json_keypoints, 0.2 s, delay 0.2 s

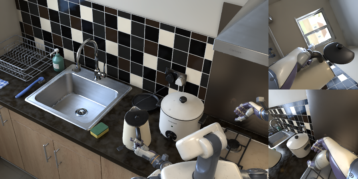R 490 -306 356, 23 67 -71, 95 -33 0, 40, tips 15 19 124, 21 74 125, 4 74 125, -12 75 122, -28 77 110. L 544 160 211, 95 5 32, 6 -100 -2, 0, tips 56 -99 78, 22 -43 77, 5 -41 66, -12 -41 66, -30 -52 76. Base. Camera -681 345 1479, 78 -10 -62, -11 -99 2
{"right": {"points": [462.7, -386.5, 440.7, 461.9, -296.3, 356.1, 518.5, -315.9, 355.9], "thumb": [14.9, 19.3, 124.1], "index": [21.0, 74.0, 125.2], "middle": [4.0, 74.4, 125.2], "ring": [-12.5, 75.1, 121.8], "little": [-27.5, 77.3, 109.7]}, "left": {"points": [430.6, 153.8, 172.8, 544.9, 149.7, 210.5, 543.7, 169.7, 210.9], "thumb": [55.8, -99.3, 77.9], "index": [21.8, -43.3, 76.7], "middle": [5.0, -41.0, 66.3], "ring": [-11.6, -40.8, 66.3], "little": [-29.7, -52.1, 76.4]}, "base": [0.0, 0.0, 0.000]}

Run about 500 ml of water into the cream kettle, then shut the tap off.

{"right": {"points": [461.6, -386.3, 440.9, 460.8, -296.1, 356.2, 517.5, -315.7, 356.1], "thumb": [15.3, 18.9, 124.0], "index": [21.0, 74.2, 125.2], "middle": [4.0, 74.6, 125.2], "ring": [-12.5, 74.9, 121.7], "little": [-27.5, 77.1, 109.7]}, "left": {"points": [363.8, 133.9, 179.0, 471.6, 97.9, 218.8, 476.0, 117.4, 219.3], "thumb": [62.1, -96.6, 79.4], "index": [21.7, -42.3, 72.8], "middle": [5.0, -41.4, 62.2], "ring": [-11.6, -40.8, 63.3], "little": [-29.8, -50.8, 75.1]}, "base": [0.0, 0.1, 0.000]}
